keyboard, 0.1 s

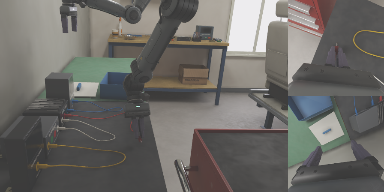R -394 136 1404, 0 100 0, -20 0 -98, 94. L 2 467 865, 14 84 -53, -97 0 -26, 11. Base. Camera 511, 1 33 94, 100 -4 0

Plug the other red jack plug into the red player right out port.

L> a10 r13 w1 e4 x11
